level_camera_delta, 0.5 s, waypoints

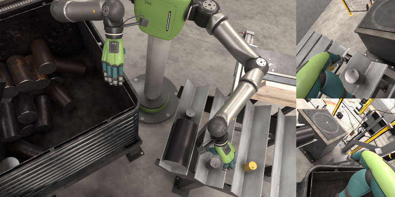R -74 746 475, 0 100 0, -2 0 -100, 96, tips 15 -12 123, 21 106 124, 4 106 125, -13 107 122, -28 104 102. L 344 995 186, -6 100 4, -69 -7 72, 96, tips 15 12 123, 21 -106 124, 4 -106 125, -13 -107 122, -28 -104 102. Camera 1492, 4 90 43, 100 -5 0

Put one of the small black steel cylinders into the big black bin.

R500500500 L502496488496498493500t500500500i500500500m500500500
